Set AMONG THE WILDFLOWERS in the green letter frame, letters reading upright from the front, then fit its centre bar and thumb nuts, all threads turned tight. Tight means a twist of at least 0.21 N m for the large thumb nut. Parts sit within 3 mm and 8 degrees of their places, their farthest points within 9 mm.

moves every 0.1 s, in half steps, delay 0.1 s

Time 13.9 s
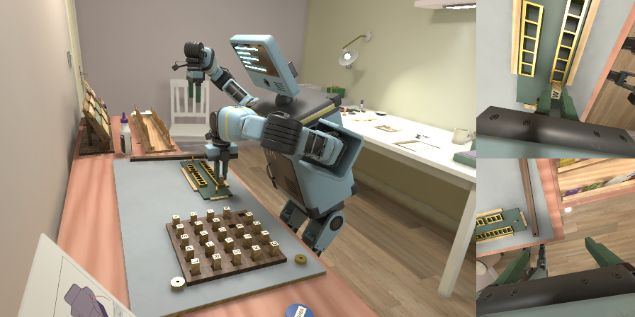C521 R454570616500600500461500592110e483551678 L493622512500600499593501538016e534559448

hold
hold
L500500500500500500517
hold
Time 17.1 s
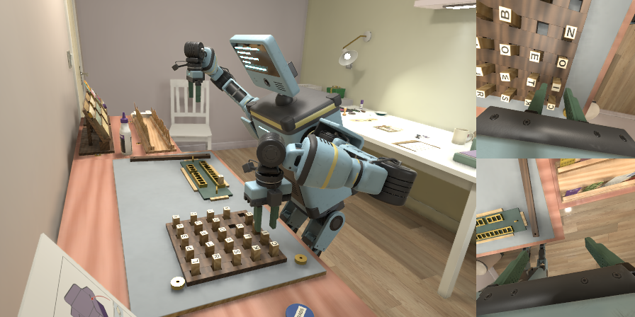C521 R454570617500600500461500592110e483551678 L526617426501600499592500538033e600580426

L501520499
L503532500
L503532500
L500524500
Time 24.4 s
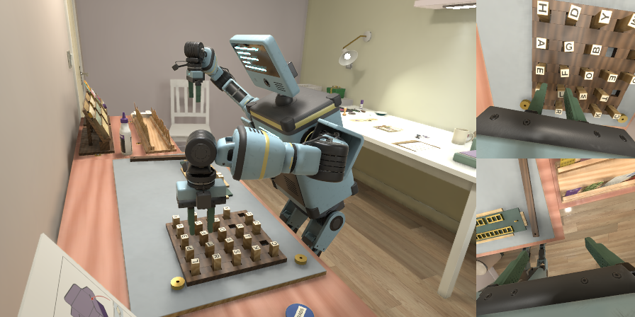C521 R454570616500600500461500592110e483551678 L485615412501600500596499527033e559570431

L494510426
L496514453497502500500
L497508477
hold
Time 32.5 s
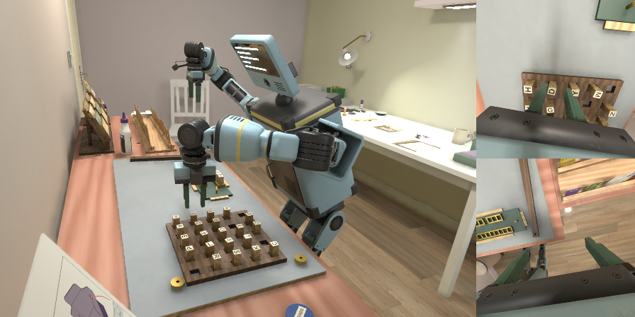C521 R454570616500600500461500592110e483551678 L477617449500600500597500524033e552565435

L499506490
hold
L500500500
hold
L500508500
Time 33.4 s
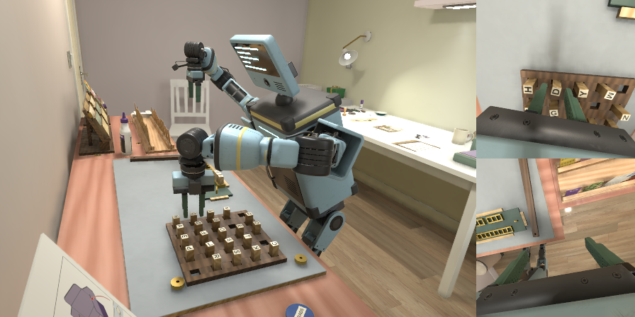C521 R454570616500600500461500592110e483551678 L477622447500600500597500524033e552568434

hold
hold
L501500501500502500467
hold
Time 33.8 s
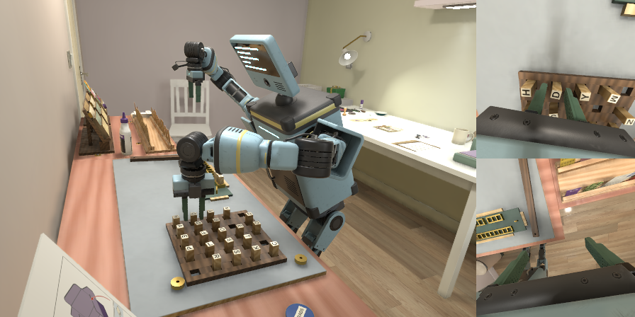C521 R454570616500600500461500592110e483551678 L477624447500600500597500524033e552569433

L500500500
hold
L500496500
L500480500
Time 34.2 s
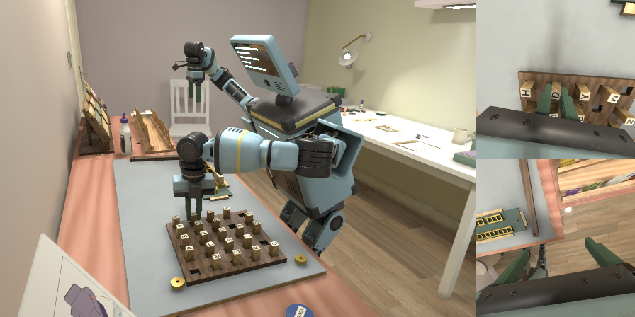C521 R454570616500600500461500592110e483551678 L477624447500600500597500523016e552569433

L499460501
L500436506e499468510
L501420513499498499500e499462513
L504416533e496460516
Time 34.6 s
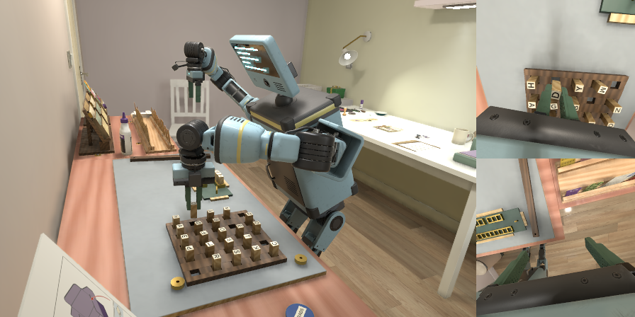C521 R454570616500600500461500592110e483551678 L477614448500600499597500523016e552565434

L506424557500498500500e494462517
L510454581500496500500e489470517
L510478595500496500500e486476517
L511490602500496500500e482480518
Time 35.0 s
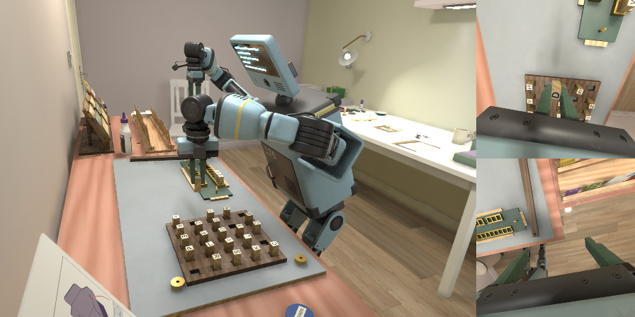C521 R454570617500600500461500592110e483551678 L479601462500600499597500526016e551557438

L511496602501494499500e477484520
L510494603503492500500e475478525
L510494603501492501500
L511496602500494500500
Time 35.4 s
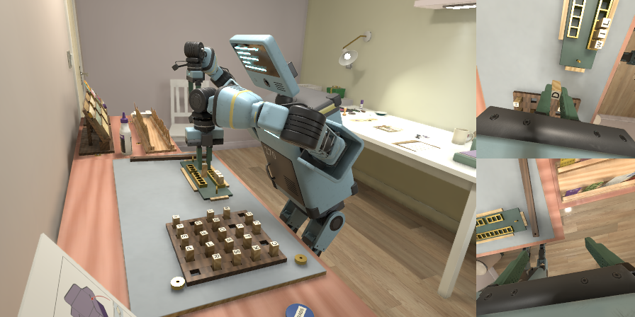C521 R454570616500600500461500592110e483551678 L481599484500600499595501530016e546553443

L511496602501494499500
L511496602501494499500
L511496602501494501500e466470548
L511498602501494501500
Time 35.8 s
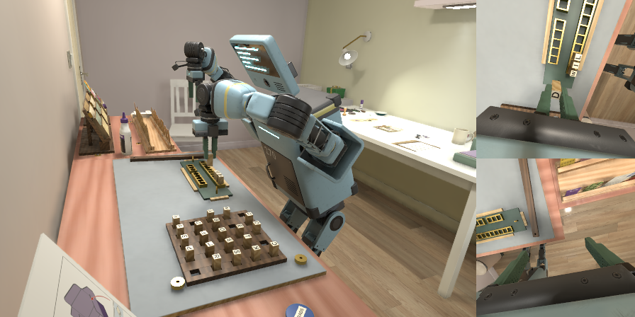C521 R454570616500600500461500592110e483551678 L484598506500600499594500535016e538548451

L511504599500496500500
L509530579
L507554555500498500500
L504558527
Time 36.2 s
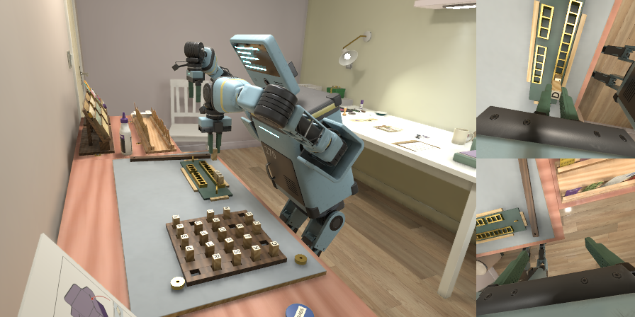C521 R454570617500600500461500592110e483551678 L486602525499600498593501537016e530544462

L501548507e489516500
L500538500e496508499
L499532499e496508499
L499528499
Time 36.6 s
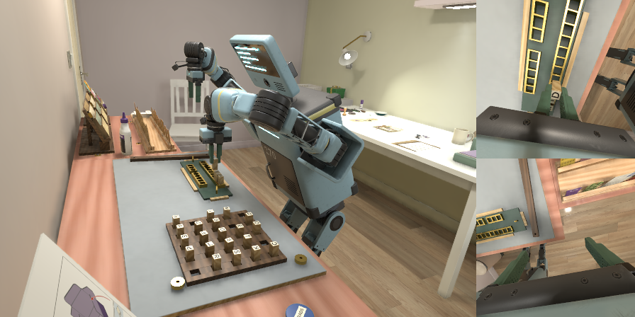C521 R454570616500600500461500592110e483551678 L486612528500600499593501538016e527547464

L500526500
L500514500
L500504500
hold
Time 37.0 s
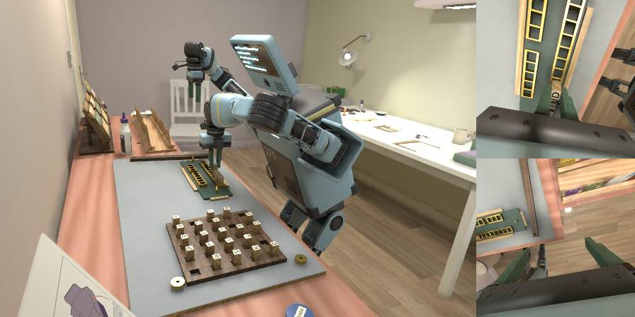C521 R454570616500600500461500592110e483551678 L486617528499600499593501537016e525549464

hold
L500510500
L500520500
L501520499
L500514500
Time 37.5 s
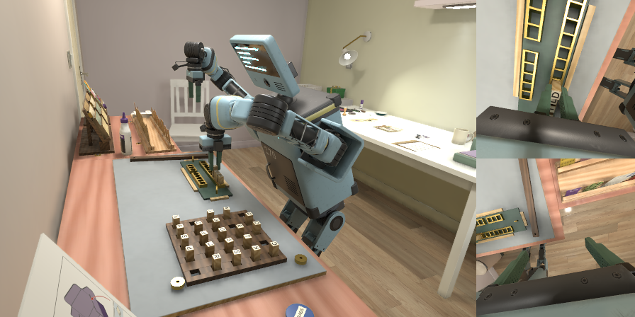C521 R454570616500600500461500592110e483551678 L486619528500600499593501538016e525550464

L500514500
L500514500500500500517
hold
hold
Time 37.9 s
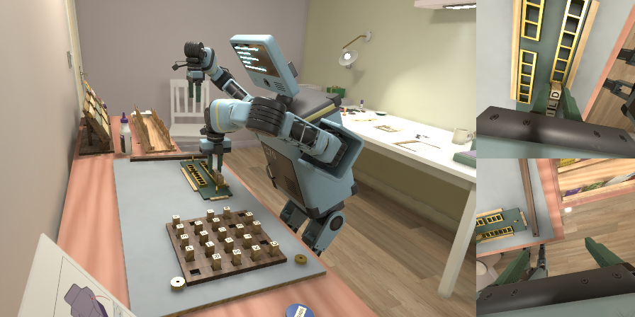C521 R454570616500600500461500592110e483551678 L486622528500600499593501538025e524551463

hold
L500496500
L500480497
L500462492
L500460460
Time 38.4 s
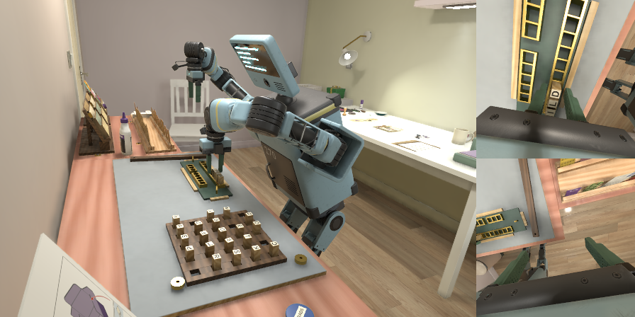C521 R454570616500600500461500592110e483551678 L486620527499600499593501538033e525551463

L501470425
L501486402501498499500e554508438
L501496397e555510442
L501500397500496500500
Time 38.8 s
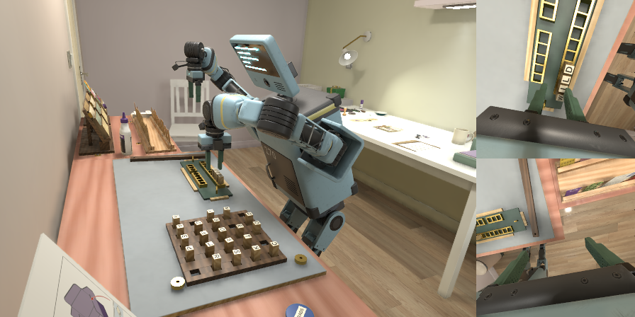C521 R454570616500600500461500592110e483551678 L486614513500600499592501538033e533551454

L500502398
L500502395500494500500
L500502395500494500500
L500502395497494500500e549514467
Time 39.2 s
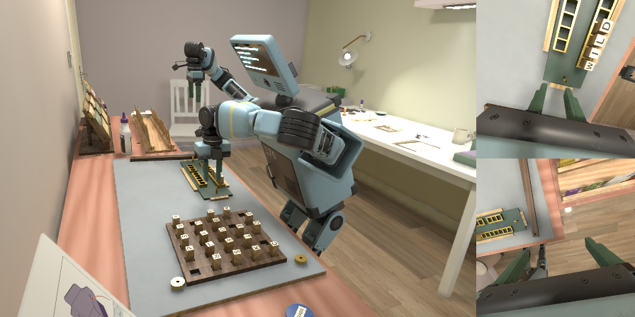C521 R454570617500600500461500592110e483551678 L486614491500600500591500541033e545555442

L501502397497492500500
L501500397500492500500
L501502397500494500500
L501502397499494499500
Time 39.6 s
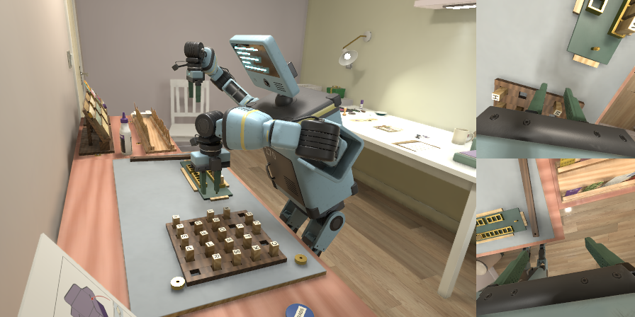C521 R454570617500600500461500592110e483551678 L486615468500600500589500546033e556560435

L499500397499492499500e525508489
L500500398499494501500
L500502398499496501500
L501506400
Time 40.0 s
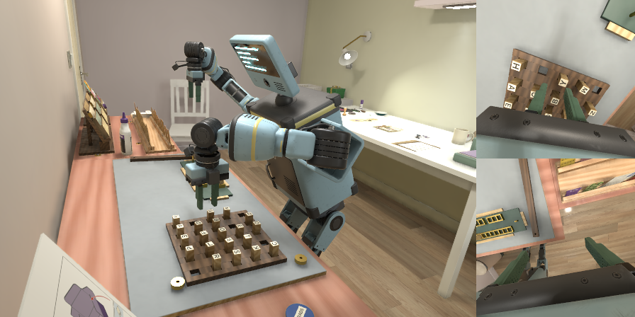C521 R454570616500600500461500592110e483551678 L486615445500600500587500550033e562563432

L500508409500496500500
L500512432
L500512455497498500500
L500508480
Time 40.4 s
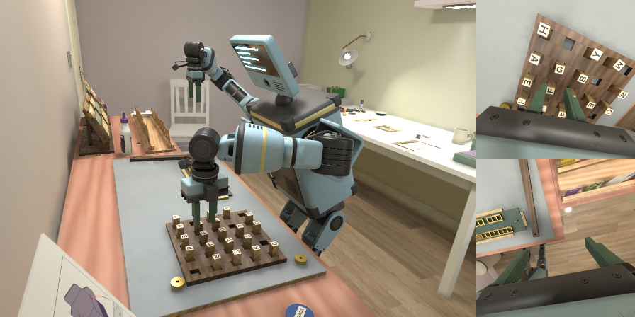C521 R454570616500600500461500592110e483551678 L487617426500600500585499552033e563566430

hold
L500500500
hold
L500502500
L500516500
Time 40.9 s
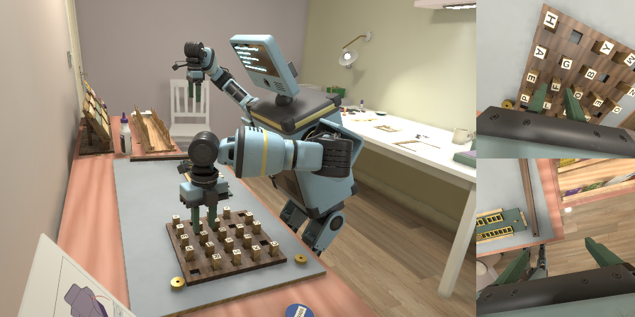C521 R454570617500600500461500592110e483551678 L487618423501600499585500553033e563567430

L500530500
L500532500e501506499
L500526500e501504499
L500514500e503500500
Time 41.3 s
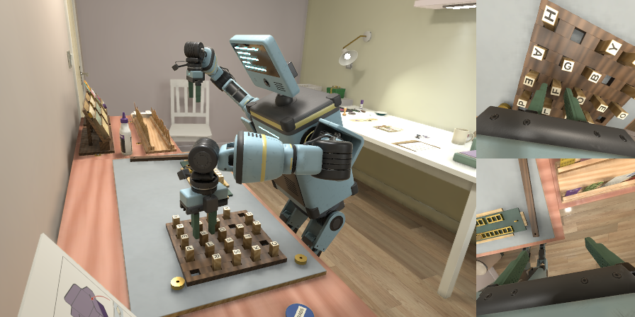C521 R454570616500600500461500592110e483551678 L487623423501600499585500553033e563568430

L500504500
hold
L499498501500500500467
hold
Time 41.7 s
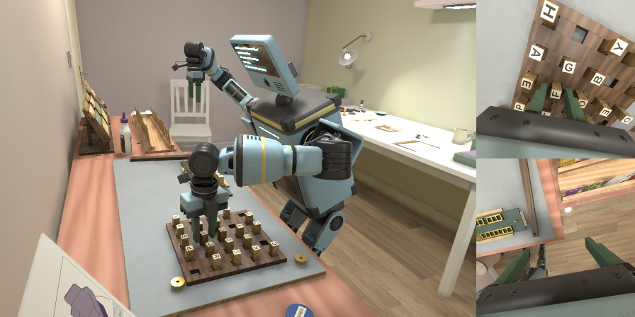C521 R454570616500600500461500592110e483551678 L487625423501600499585500553033e563568430

hold
hold
L500498500
L500482500
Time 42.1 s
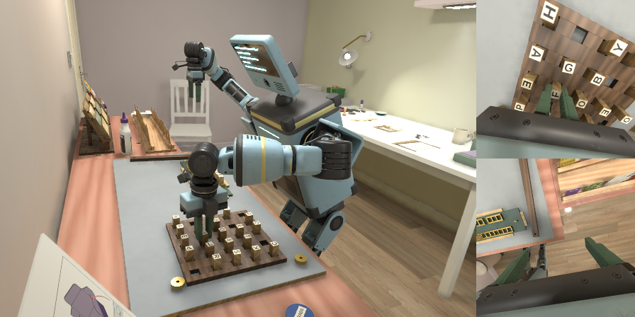C521 R454570616500600500461500592110e483551678 L487625424501600499585500553016e563568430

L500458500
L500432506
L499416516
L499416538500502500500
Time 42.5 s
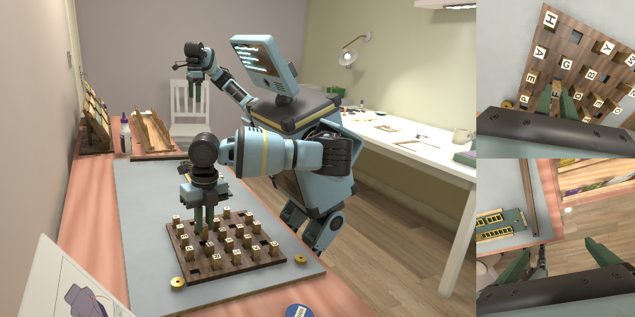C521 R454570616500600500461500592110e483551678 L487616424500600499585500553016e563565430

L499428564
L499456586501502499500
L497482599501504499500e492478511
L496494606e487478513
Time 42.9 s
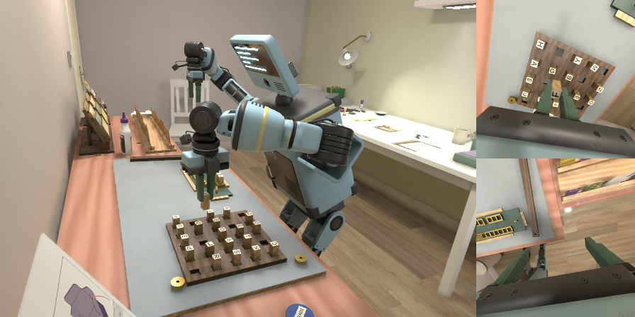C521 R454570617500600500461500592110e483551678 L486601437500600499586500552016e561559433

L497494607501504501500e480480514
L499496606501506501500e479482516
L497498605500506500500e472480520
L496496606501506499500e465480524
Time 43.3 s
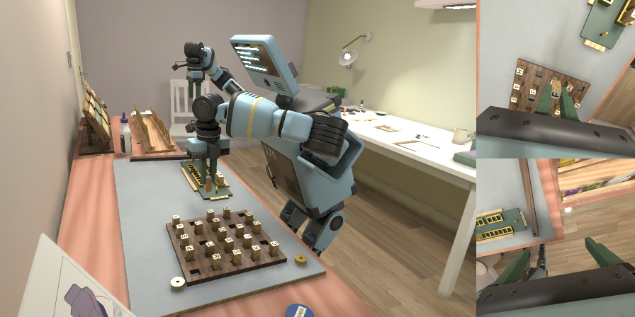C521 R454570616500600500461500592110e483551678 L486600460500600499588501548016e558555436

L496496606503506500500e465478527
L497498605500506500500
L496494606500506500500
L497496607500506500500
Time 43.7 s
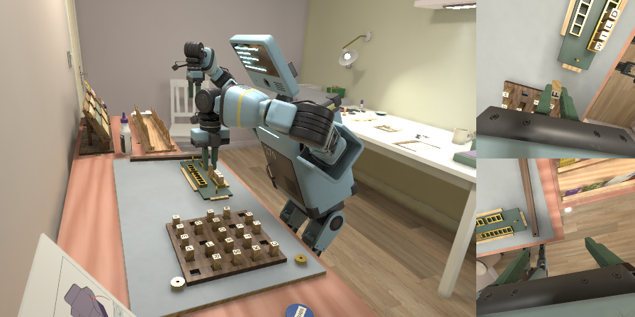C521 R454570616500600500461500592110e483551678 L485599483500600499590501544016e550550442

L499498606501506501500e456474547
L497496607503506500500
L496496606
L497498605500502500500
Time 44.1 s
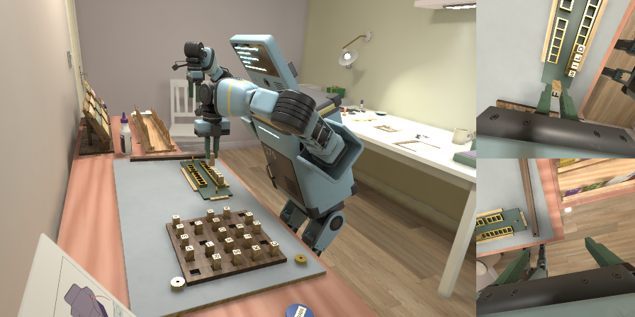C521 R454570616500600500461500592110e483551678 L485598506500600499592501540016e539544453

L497504602500504500500e456482564
L497528588e460492557
L499550566
L499556535
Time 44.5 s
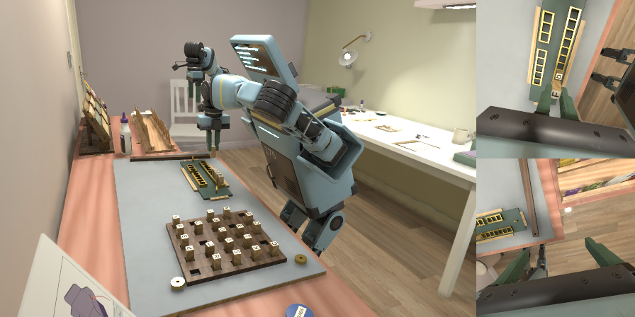C521 R454570617500600500461500592110e483551678 L484600528500600499592500538016e529541467

L499550510
L500542497
L501534499
L500530500
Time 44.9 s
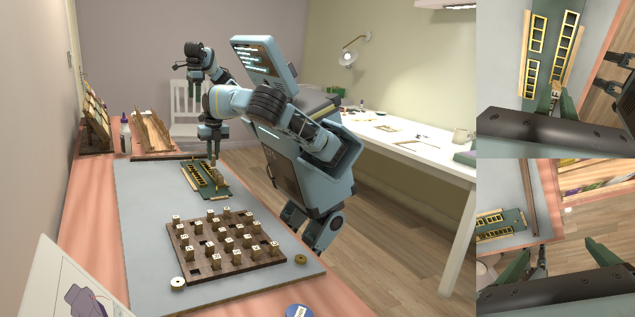C521 R454570616500600500461500592110e483551678 L484611533500600499592500538016e524545469

L500526500
L499516499
hold
L500500500
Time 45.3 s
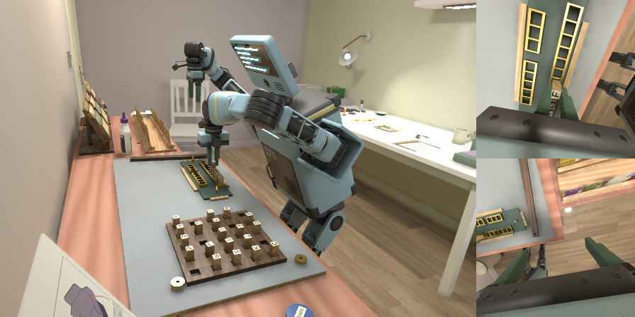C521 R454570616500600500461500592110e483551678 L484617533500600499592500538016e523548469

hold
hold
L501508499
L501518499
L501520499
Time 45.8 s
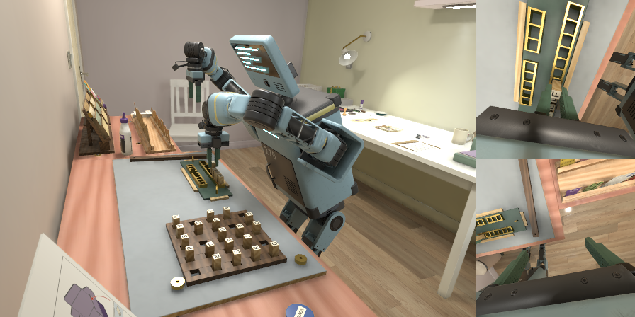C521 R454570616500600500461500592110e483551678 L484618533500600499592500538016e523548468

L500516500
L500514500
L500512500500502500517
L500508500
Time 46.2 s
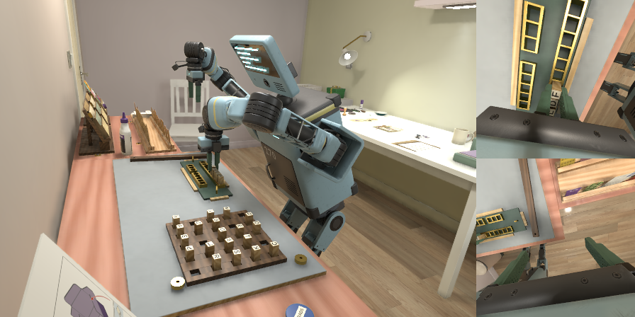C521 R454570616500600500461500592110e483551678 L484622533500600499593500538017e522550468

hold
hold
L500496500
L500476500
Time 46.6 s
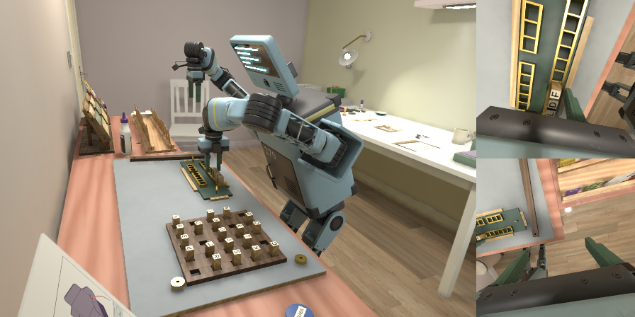C521 R454570616500600500461500592110e483551678 L484622533500600500593500537033e522550468

L500458492e518474496
L503460455500506500500e534480469
L506472418500514500500
L507488397500524500500
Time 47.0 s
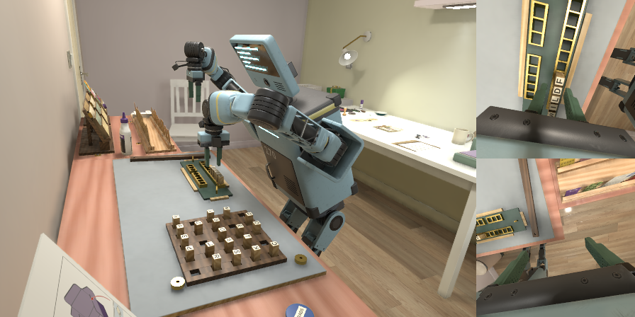C521 R454570617500600500461500592110e483551678 L485615526499600499594501534033e526547465

L507498391500532500500
L507502394500538500500
L507502394500540500500e557530438
L507502394500538500500e558522448
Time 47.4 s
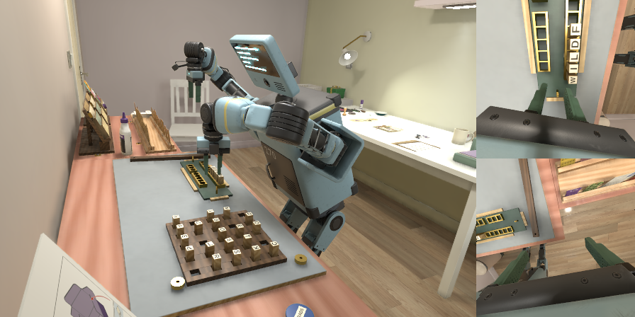C521 R454570616500600500461500592110e483551678 L486614503499600500600501510033e537552449

L507500391499538499500
L507500391499538499500
L506502393500538500500
L506502393500540500500
